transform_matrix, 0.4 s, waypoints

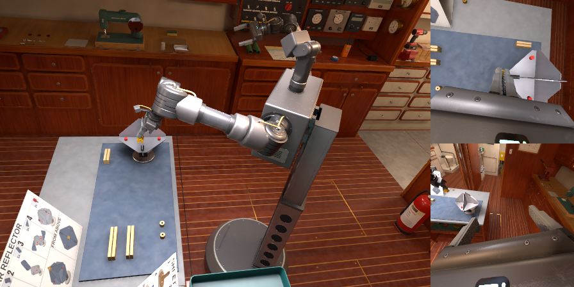R 462 -451 1417, 81 48 -35, 58 -74 34, 110. L 640 253 1120, 46 22 -86, 43 -90 0, 4. Base. Camera -5 1141 2018, 23 -73 -64, -91 -40 13
right matrix: 0.100 0.584 0.806 0.462 0.478 -0.739 0.476 -0.451 0.873 0.337 -0.353 1.417; gripper: 0.110
left matrix: 0.776 0.429 0.462 0.640 0.369 -0.903 0.219 0.253 0.512 0.000 -0.859 1.120; gripper: 0.004
base: 0.000 0.000 0.000

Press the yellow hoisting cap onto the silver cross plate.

right matrix: 0.099 0.584 0.805 0.462 0.477 -0.738 0.477 -0.450 0.873 0.337 -0.352 1.417
left matrix: 0.733 0.518 0.440 0.703 0.444 -0.855 0.267 0.155 0.515 -0.001 -0.857 1.144; gripper: 0.000
base: 0.000 0.000 -0.001
